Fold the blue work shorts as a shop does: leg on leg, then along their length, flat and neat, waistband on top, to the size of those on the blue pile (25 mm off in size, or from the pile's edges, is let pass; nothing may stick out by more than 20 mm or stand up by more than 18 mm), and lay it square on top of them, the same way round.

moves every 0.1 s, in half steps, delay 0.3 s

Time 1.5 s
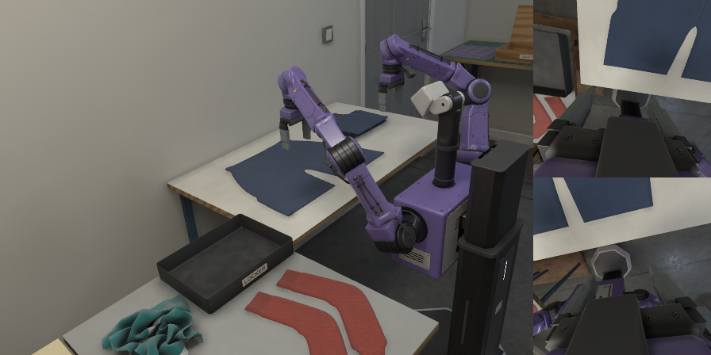C528 R598654668500600500571500570094e668643654 L506661616500600500572500570094e538644549

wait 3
Re504498507 Le496492493
R500502500
Re510492519 Le491482485
Re511490521 L500502500e490478483
Re512486526 Le488472481
Re514484526 Le487470480
Re513484528 Le485468478
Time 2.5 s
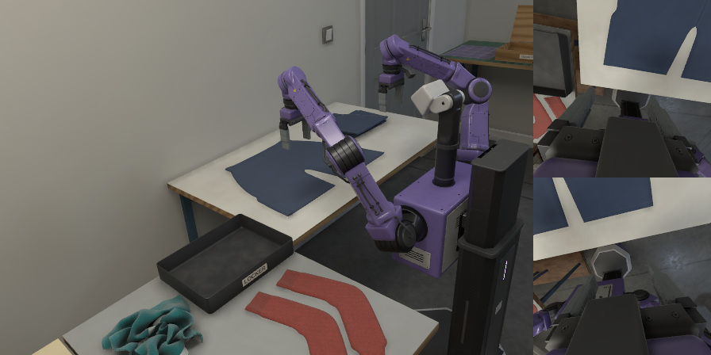C528 R598655668500600500571500570094e669642655 L506661616500600500572500570094e537643548

Re513482528 Le485466478
Re515480531 Le483464477
Re515478531 Le483460477
Re515476531 Le481458477
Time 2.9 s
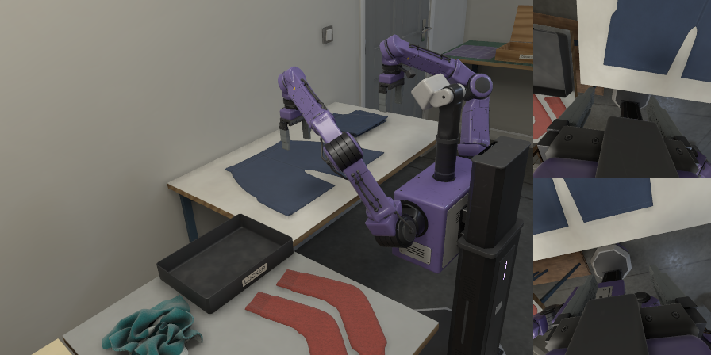C528 R598655668500600500571500570094e671640659 L506661616500600500571500570094e535638545

Re515474531 Le481456479
Re513472530 Le481456479
Re513472530 Le480456480
Re513472528 Le482456481
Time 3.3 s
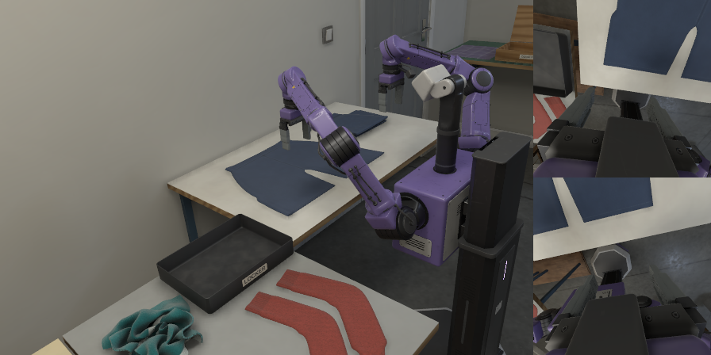C528 R598655668500600500571500570094e673636664 L506661616500600500572500570094e533632541

Re511472528 Le482456483
Re512472526 Le481456485
Re510470525 Le483456485
Re511470523 Le483456487
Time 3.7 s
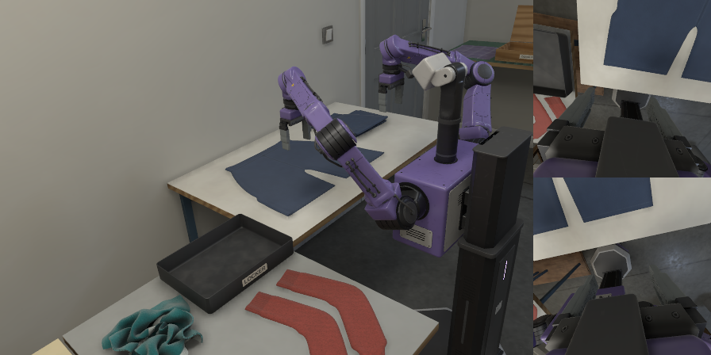C528 R598655668500600500571500570094e675632668 L506661616500600500571500570094e530625538

Re509470521 Le482456489
Re509470521 Le482456489
Re507470520 Le482456491
Re507468520 Le484456492
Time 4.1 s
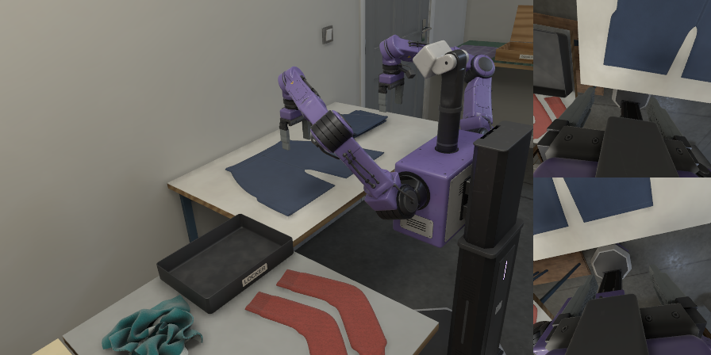C528 R598655668500600500571500570094e677627672 L506661616500600500572500570094e527618536

Re508468518 Le483456494
Re506468518 Le483456494
Re506468518 Le483456496
Re506468518 Le483456496
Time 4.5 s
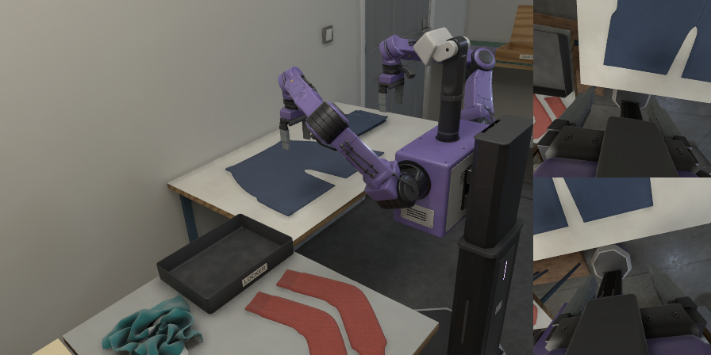C528 R598655668500600500571500570094e678623676 L506661616500600500572500570094e524611534

Re504468516 Le482456497
Re504468516 Le484460498
Re503472513 Le488464499
R500498500e503476511 L500498498e490468499
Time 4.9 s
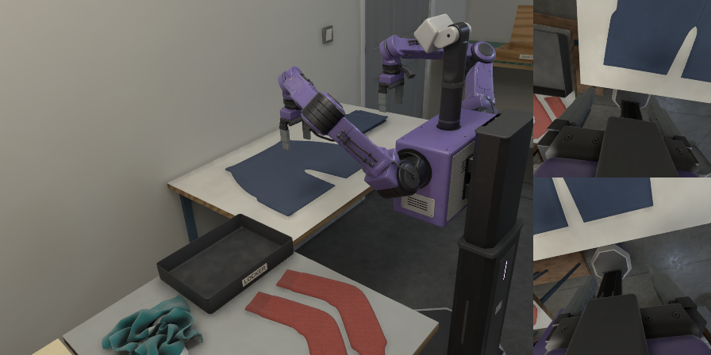C528 R598655668500600500571500570094e679617679 L506661616500600500572500570094e522604534

Re502480509 Le492474500
Re502482507 Le492478500
Re501484504 L500498500e494482500
Re501486504 Le494484500
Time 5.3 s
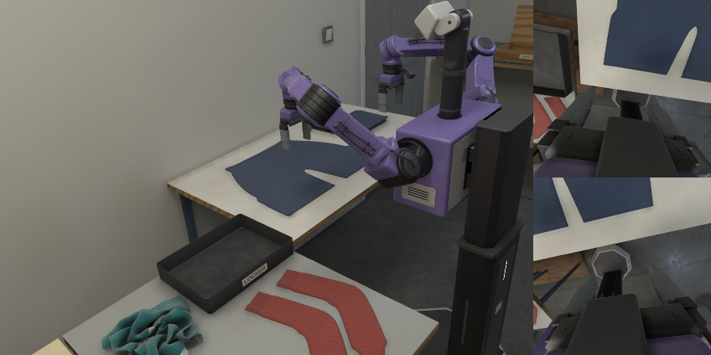C528 R598655668500600500571500570094e680613681 L506661616500600500572500570094e519598534

hold
hold
hold
hold
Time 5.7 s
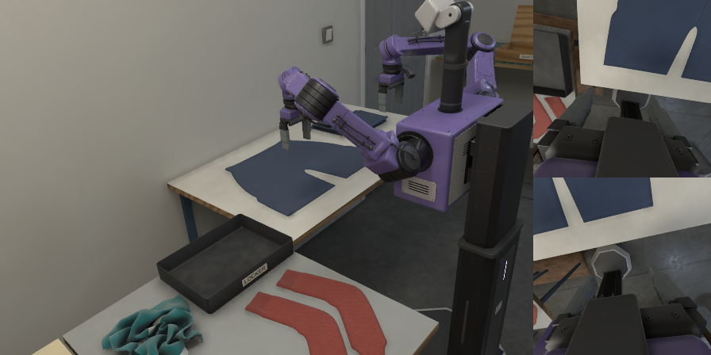C528 R598655668500600500571500570094e680610682 L506661616500600500572500570094e518595534

hold
B500500491
B500500475
R502498500 L501498502 B500500456
B500500442
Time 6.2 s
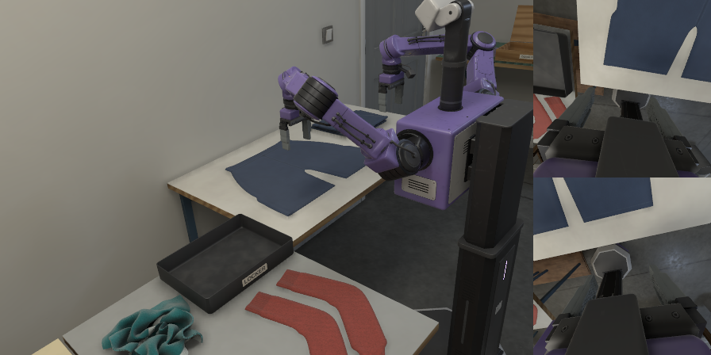C528 R598655668500600500571500570094e680610682 L506661616500600500572500570094e518594534

R506500501 L505498505 B500500435
R504500501 B500500435
B500500442
B500500456
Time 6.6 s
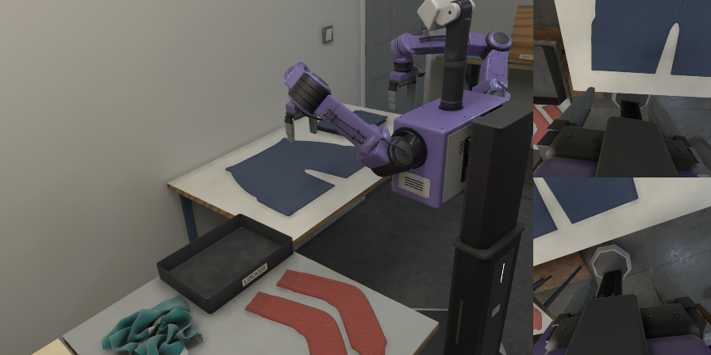C528 R608655670500600500578500562094e692610676 L512661629500600500578500562094e515594545

B500500474
L497500497 B502500491
R496498499 B511500500
B524500502
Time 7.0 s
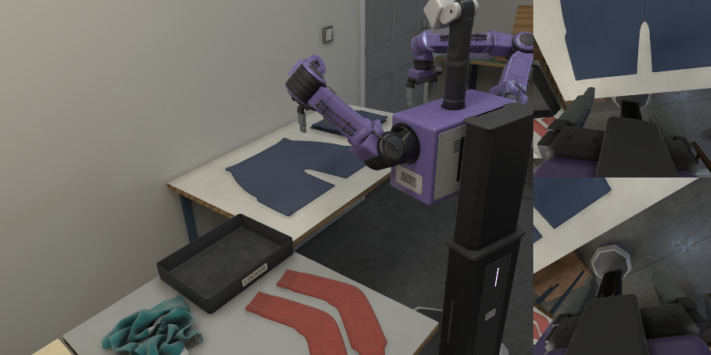C528 R628655672500600500588500547094e710610663 L525660648500600500588500547094e513594565

R495502505 L495502503 B538500502
B549500501
B558500501
B564500501
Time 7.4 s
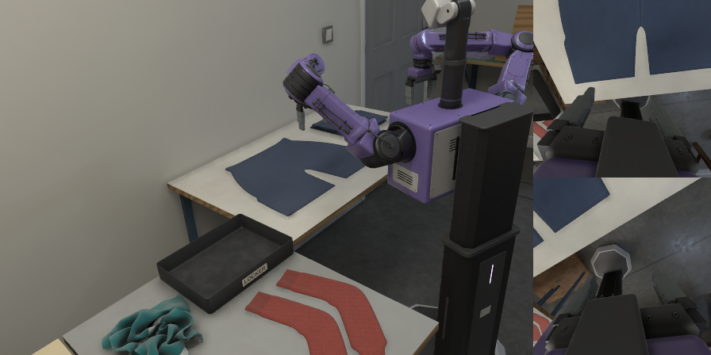C528 R626654676500600501588500547094e709610666 L523660653500600501588500547094e511594570

B566500501
L500500500 B566500501
B562500501
B556500501
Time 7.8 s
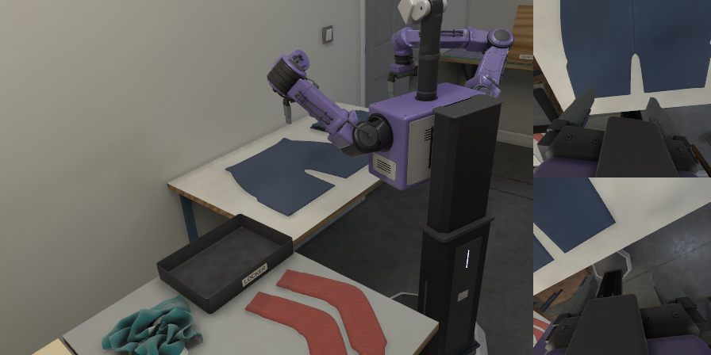C528 R613655699500600500588500547094e698610686 L511660675500600500588500547094e501594590

B547500501
B536500501
B523500500
B509500501
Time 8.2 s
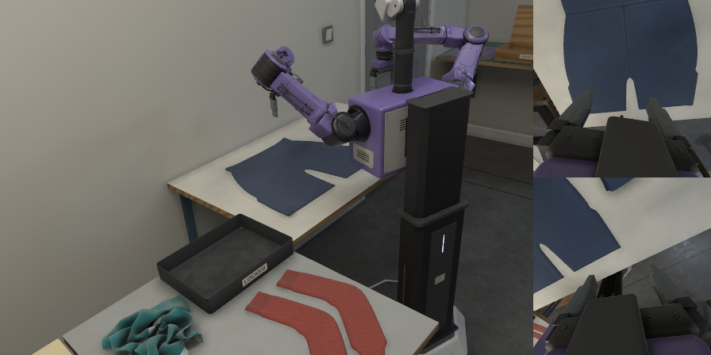C528 R601655721500600500588500547094e686610709 L499661697500600500588500547094e489594612

B501500506
B499500517
B500500529
R495500503 L496502501 B500500541
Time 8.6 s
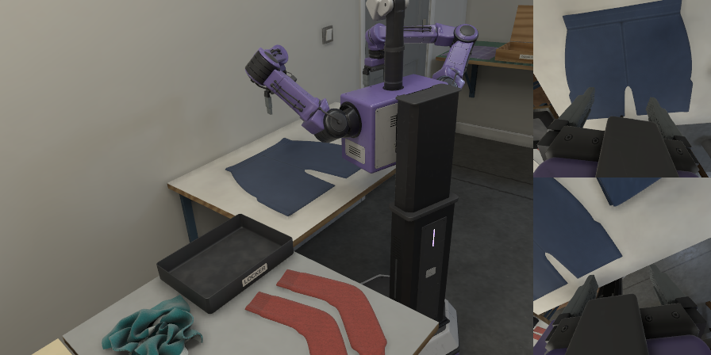C528 R597655729500600500588500547094e680610719 L494661705500600500588500547094e484594621

B500500551
R496500499 L497500497 B500500560
R499498496 B500500567
B500500574
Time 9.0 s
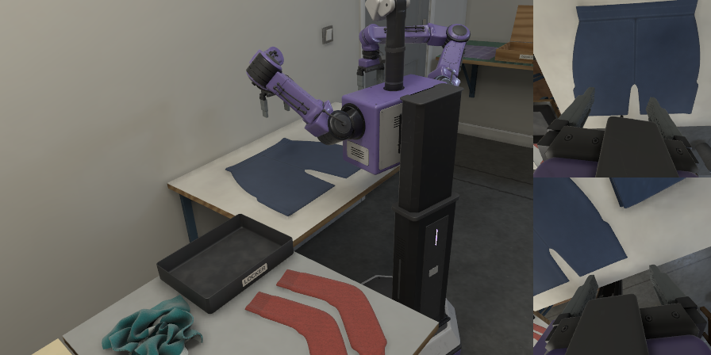C528 R588655727500600500583500555094e673610724 L488661694500600500583500555094e484594613

L499500498 B500500579
B500500582
R498500500 B500500583
B500500583
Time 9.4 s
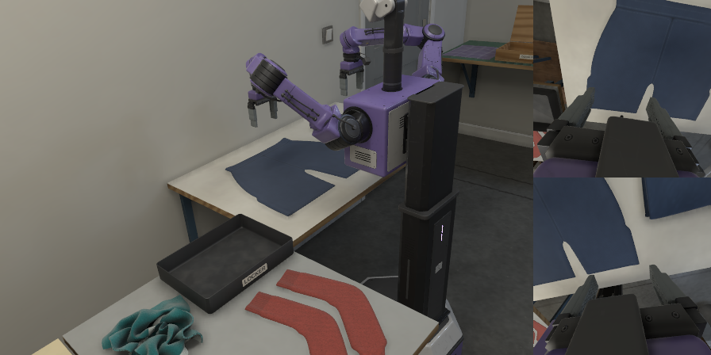C528 R567654723500600500571500571094e653609737 L476660671500600500571500570094e488594592

B500500581
B500500577
B500500571
B500500565
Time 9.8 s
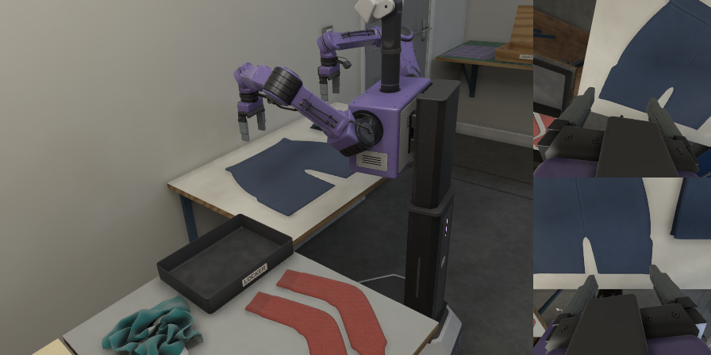C528 R544655713500600500552500585094e624609746 L468661640500600500552500585094e498594566

B500500556
B500500547
R501500502 L501500502 B500500536
B500500525
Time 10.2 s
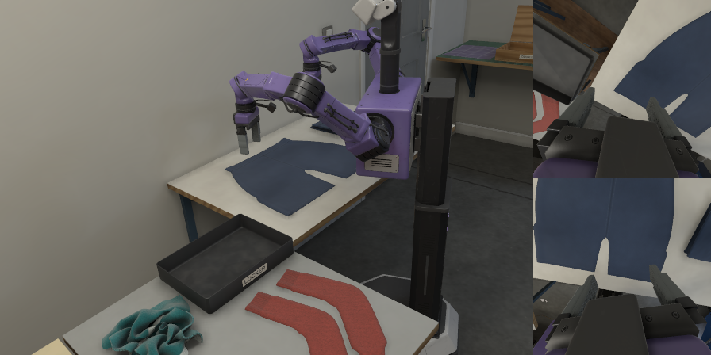C528 R527655700500600500534500594094e597609749 L466661614500600500534500594094e511594547

R503500503 L501500504 B500500513
R503500503
L499498504
hold
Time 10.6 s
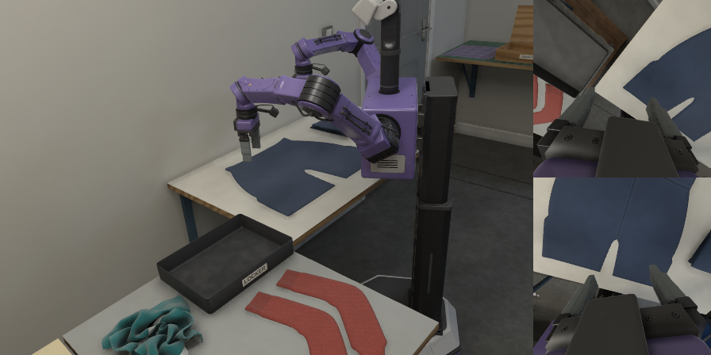C528 R520655693500600500525500597094e583609748 L468661602500600500525500597094e520594538

hold
hold
R499500498500500500460 L500500498
R498508485500504500460 L500498494
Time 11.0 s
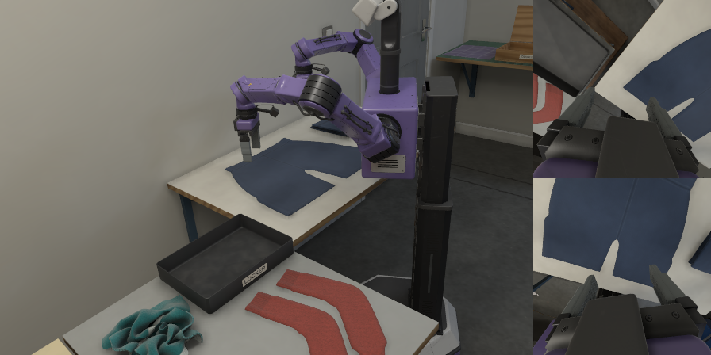C528 R520655694500600500525500597094e583610748 L468660602500600500525500597094e521594538

R493516471500506500462 L500496485501498502500
R491524456500510500500 L497494479503496505500
R487530445500512500500 L495492472502496507500
R485534436500514500500 L494490467502496507500
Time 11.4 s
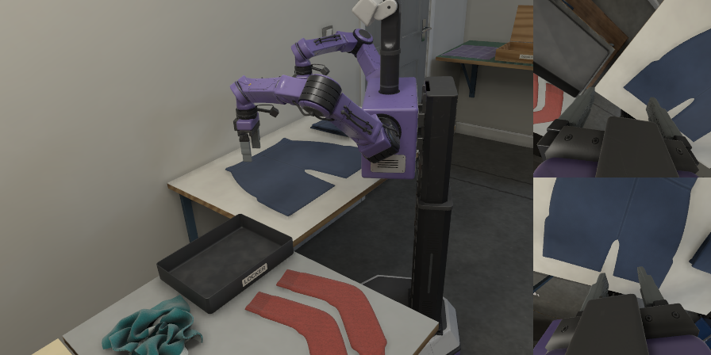C528 R520655693500600500526500597043e582609748 L468660602500600500525500597094e521594538

R483538431500516500500e448480470 L496490466502496507500
R482542427500516500500e441482464 L495490464502496507500
R481544423500518500500e436484459 L495488462502494507500
R478548418500518500500 L494488459502494509500
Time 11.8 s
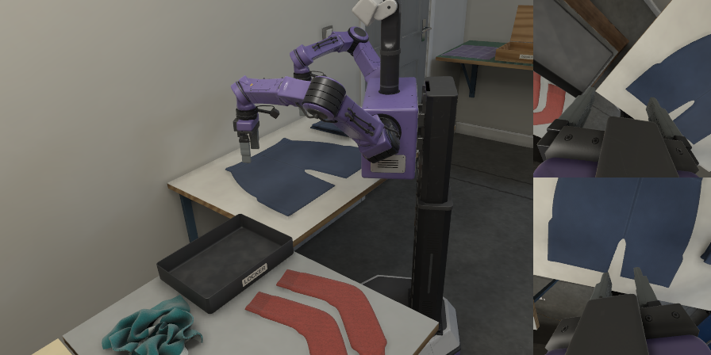C528 R518660684500600500532500595042e577606745 L467659597497600501523500597094e523594534

R476550415498518501500 L494488457504494509500
R475552413498518501500 L493488457504494509500e521518458
R473556411498520501500 L493488455504494509500e516530453
R472558408500520502500 L493486455502494509500e511540449
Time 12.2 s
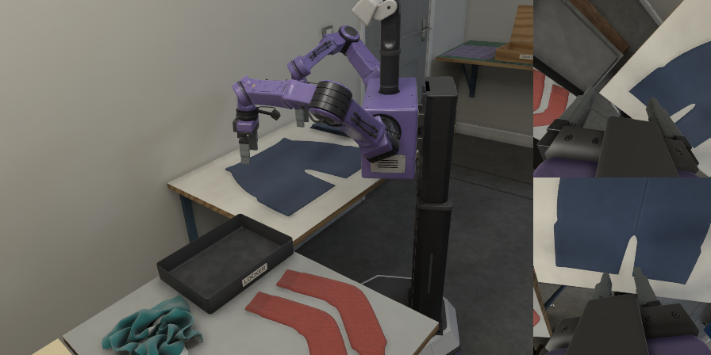C528 R515666674501600501540499592042e567603738 L466658592493600502521499598094e526596528

R471560406500520502500 L494486453502494509500e509548449
R469562405500520502500 L492486450504494509500e509552449
R469562405498520501500 L494486451504494509500e511554451
R469562405498520500500 L494486451504494509500e510556453
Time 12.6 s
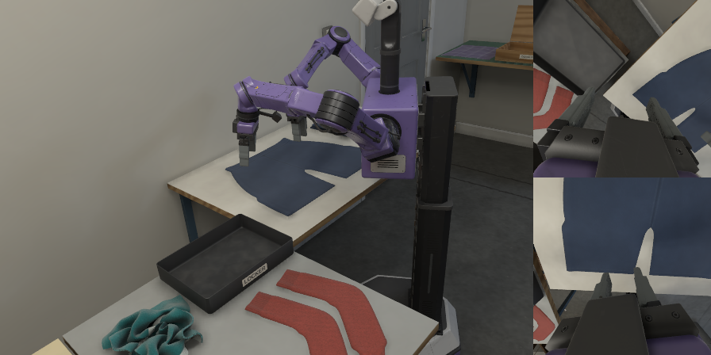C528 R510676658500600501551499586042e556601728 L465655584487599504517498599094e529600521

R467562405498520501500 L494486453503494511500e509558457
R467562403500520502500 L494486453502494509500e508558461
R465560402500522502500 L492486452502494509500e509558465
R465558404500522502500 L494486453502494509500e508556469
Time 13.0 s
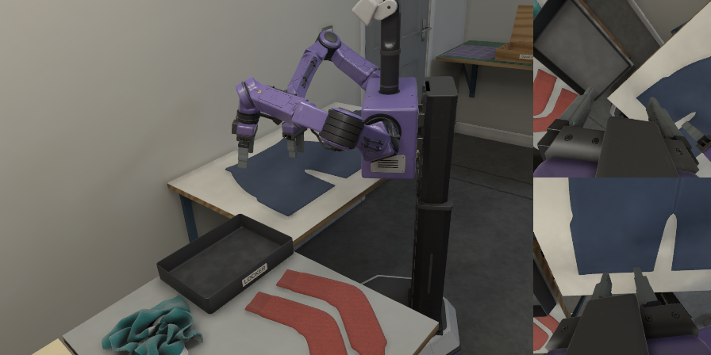C528 R505686643501600500560499580042e544602714 L464653576482598506514496599094e531608513

R466558409498520501500 L493486455504494509500e509554471
R467560413498518501500 L494486457504494509500e510548476
R469560422498516501500 L494488459502494509500e509544480
R470562430500512502500 L493488461502494509500e508540484
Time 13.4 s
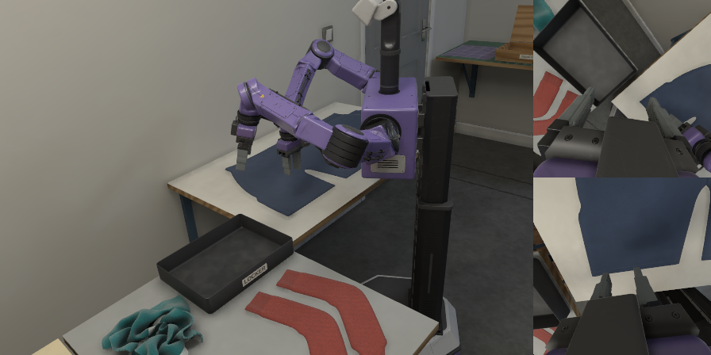C528 R500695628501600501568499573042e536606698 L463651569477597507511496599094e532617507

R472562439500510502500 L495490464502494509500e510536484
R474564450 L494490466502496507500e512528486
R476564459 L496490468502496507500e511526488
R479566470 L497490470
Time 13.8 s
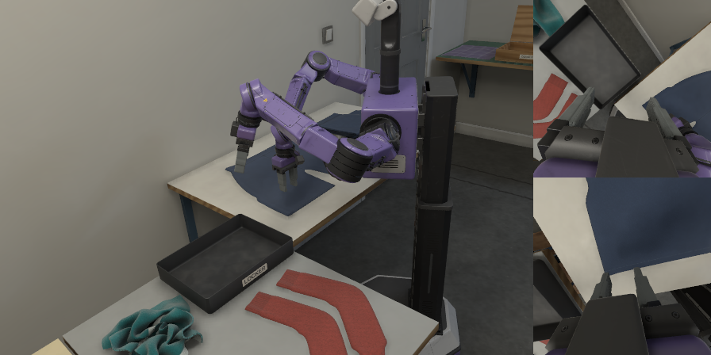C528 R495705616500600500574499567042e530613685 L462649562472596508508494599094e534625504

R483564477 L496492476501496504500
R489546485 L498494483
R494526492
hold
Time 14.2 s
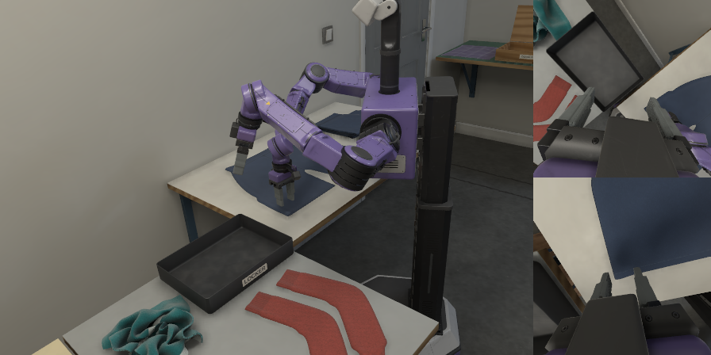C528 R491715609500600500575500566042e528622676 L461647557468594509506493600094e536629502

hold
hold
hold
R502508500e495514505
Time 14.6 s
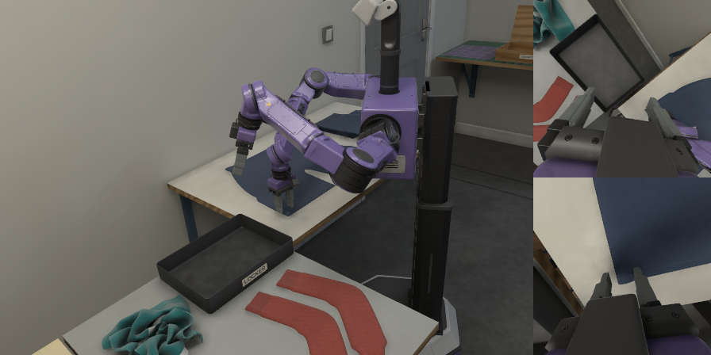C528 R490720608500600500575500566042e527626673 L461647556467594508505493600094e536631501

R502516500e493522511
R502524500e491530510
R501524502e492528506
R502518500
R502510500
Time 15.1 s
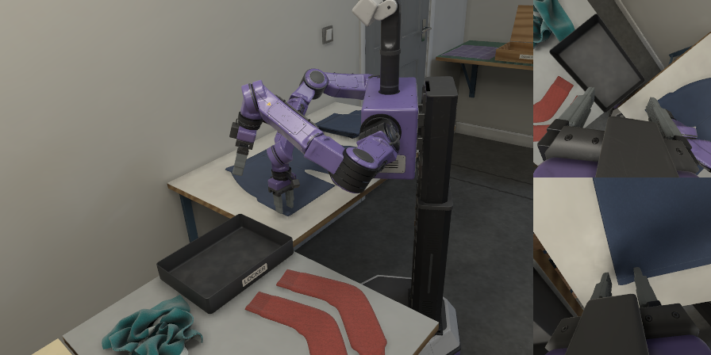C528 R491721608500600500575500566042e526627673 L461647556467594508505493600094e536631501

hold
hold
R500504500
R500506500
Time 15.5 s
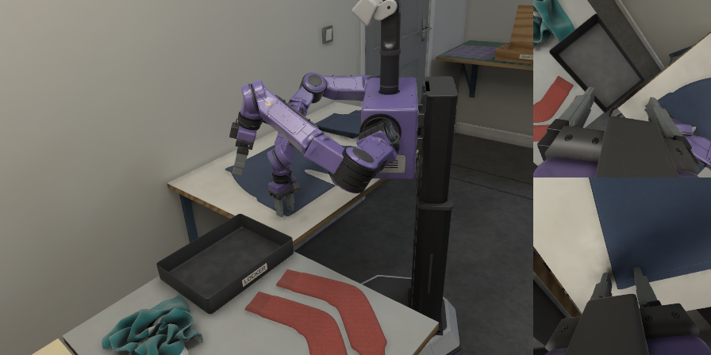C528 R491724608500600500575500566042e526631674 L461647556467594508505493600094e536631501

hold
hold
R500506500503500495500
R500506500506500491500
R500506500506500491500
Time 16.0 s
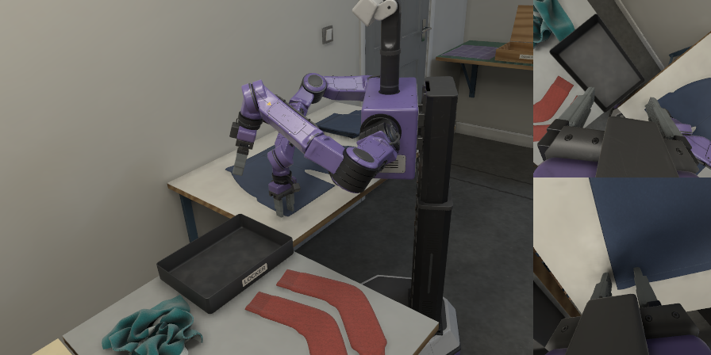C528 R491724608500600500575500566042e526631674 L461647556467594508505493600094e536631501

hold
R502504500502500499500
hold
hold
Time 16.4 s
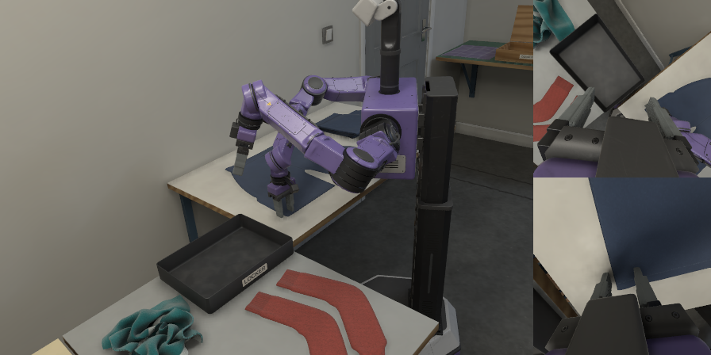C528 R491724608504600503575495565042e526633672 L461647556467594508505493600094e536631501

hold
R503504503500500500493
R507504506
R509504506500500500493
R509504506
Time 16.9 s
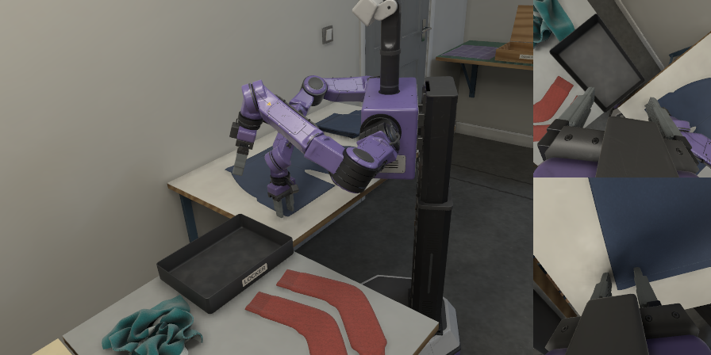C528 R491724608504600503576495565042e526633672 L461647556467594508505493600094e536631501

R507504506500500500496
hold
hold
hold
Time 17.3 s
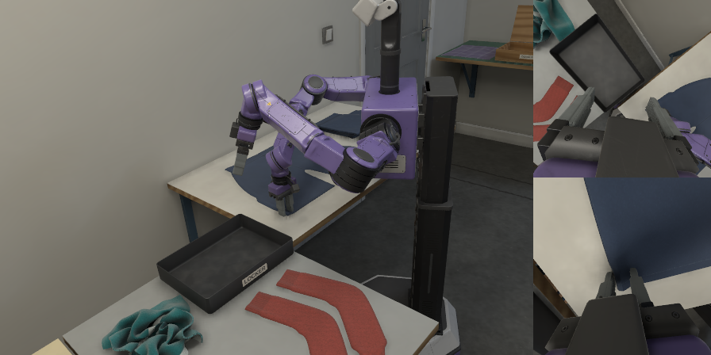C528 R492724609504600503576495565029e526632672 L461647556467594508505493600094e536631501

R505504503500500500490
R509504506500500500490
R508506508500500500492
R510504509500500500493
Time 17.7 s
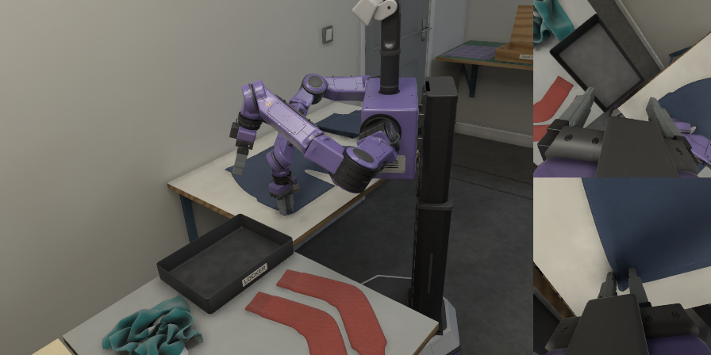C528 R492724609504600504576495565025e526631673 L461647556467594508505493600094e536631501

hold
hold
hold
hold
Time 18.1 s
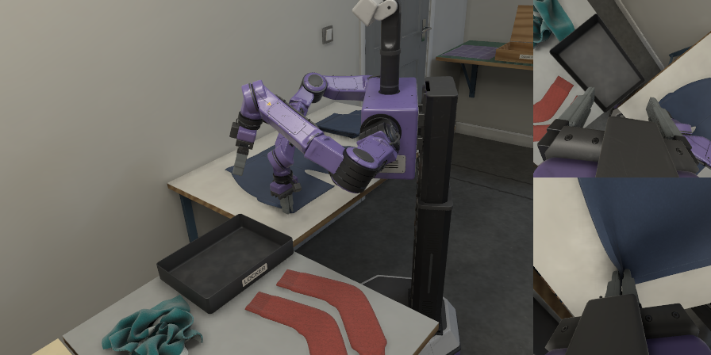C528 R493724610504600504576495565008e526630674 L461647556467594508505493600094e536631501

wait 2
R506494508
R513484514
R518472519e501476527
R520464520498500501500
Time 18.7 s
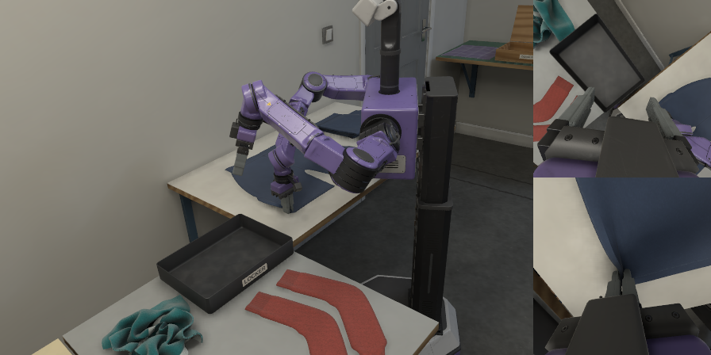C528 R494724610503600503576495565008e526630674 L461647556467594508505493600094e536631501

R521458524
R524458527
R527454530498498501500
R529454532498498501500
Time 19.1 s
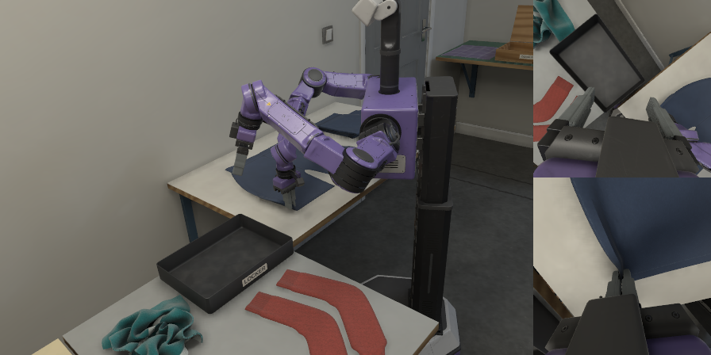C528 R496720613503600503576496565007e526627678 L461647556467594508505493600094e536631501

R530452537497498503500
R533452541497498503500e519456554
R534454544497496503500
R536456544497496503500
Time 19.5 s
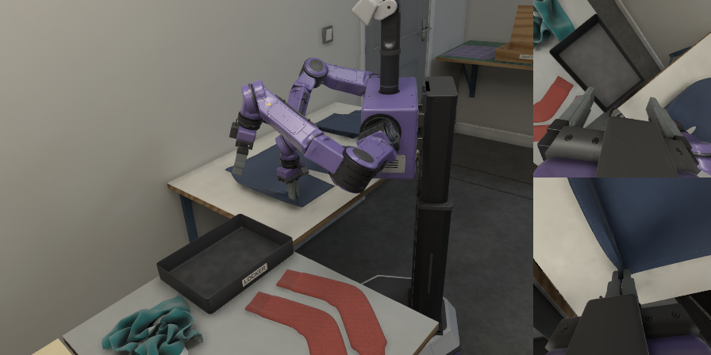C528 R500713618502600501575498566007e528619684 L461647556467594508505493600094e536631501

R538458547495496503500
R537458549495496505500
R538462551495496505500e536466569
R538466553495496505500e536474569
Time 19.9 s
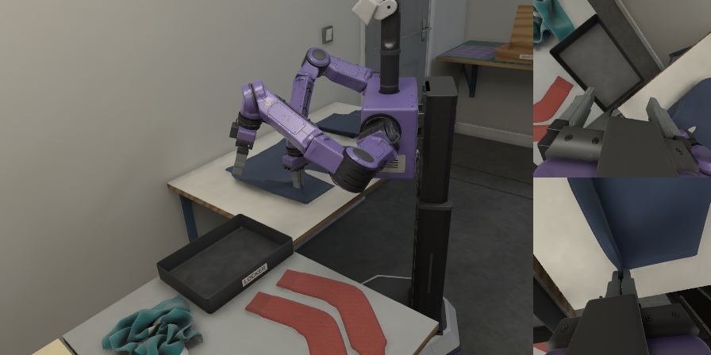C528 R505706624499600500574501567007e531612693 L461647556467594508505493600094e536631501

R540476554495496505500e536480567
R537484555495496505500e537482565
R539494556497496505500e536486561
R537498555497498505500e536490559
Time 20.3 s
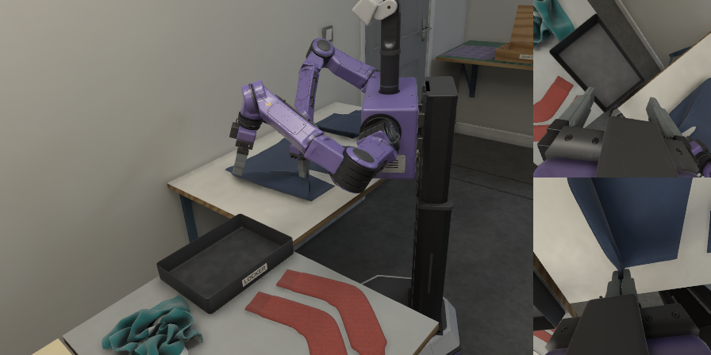C528 R511700632496600496572505569007e537606703 L461647556467594508505493600094e536631501

R537500555497498503495e536496559
R536502553497498503500
R534504552497498503500
R533506550497498503500
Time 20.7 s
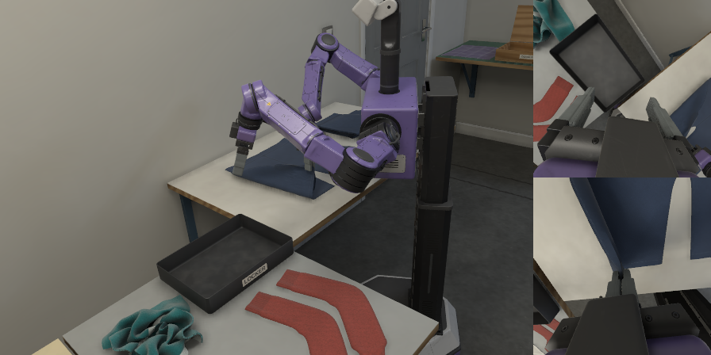C528 R517699640494600494571509570007e543604714 L461647556467594508505493600094e536631501

R529506547
R528508544498498501500e533510548
R525510539498498501500e530512543
R522510535e527514538
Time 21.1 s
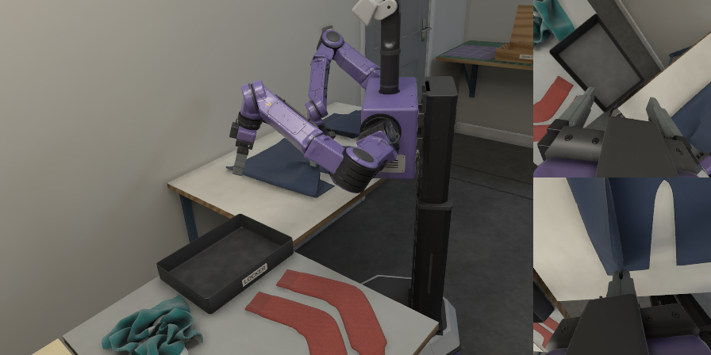C528 R523699649491599492570512571005e549603723 L461647556467594508505493600094e536631501

R516506525500498502500
hold
hold
hold
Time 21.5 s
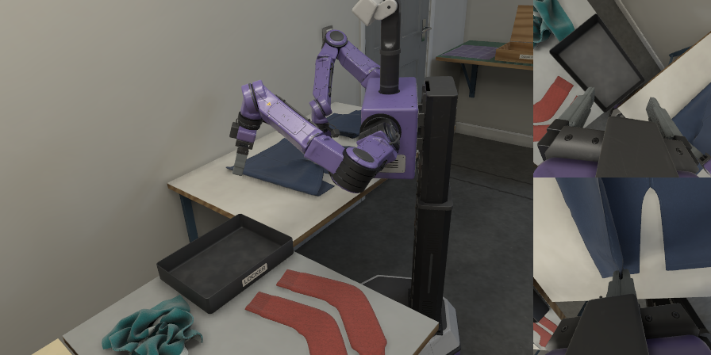C528 R526701656491599490569514571005e554605730 L461647556467594508505493600094e536631501

hold
hold
R500500500
hold
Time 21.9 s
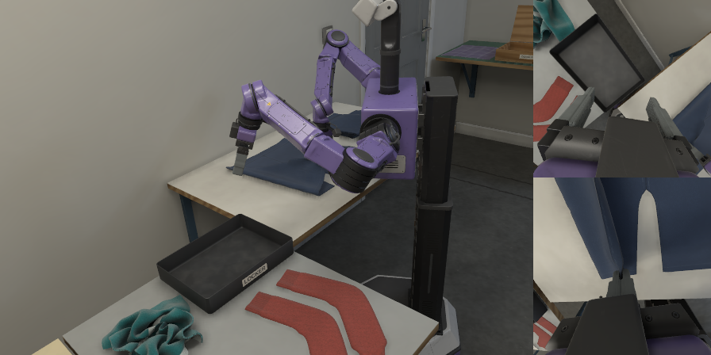C528 R527701657490599490569514571005e556605731 L461647556467594508505493600094e536631501

hold
hold
hold
hold
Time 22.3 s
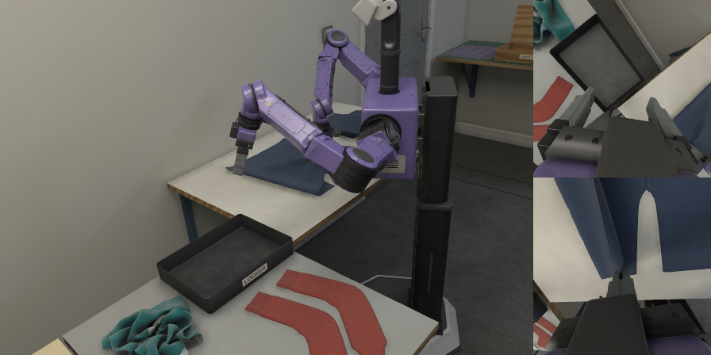C528 R527701657490599490569514571005e555605731 L461647556467594508505493600094e536631501

hold
R500500500
hold
L500500502 B500500498
R499500498 L499500504 B500500497
L497500505500502500500 B500500495
R499500498500498500500 L496500507 B500500494
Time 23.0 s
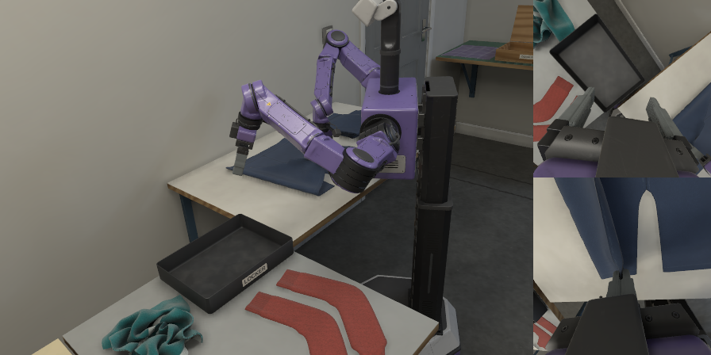C528 R527701657490599490569514571005e555605731 L461647556467594508505493600094e536631501

R499500496 L496500507 B500500493
R497500495 L498500510500502500500 B500500492
R496500493500498500500 L498500508 B500500491
R496500491500496500500 L498500508 B500500489
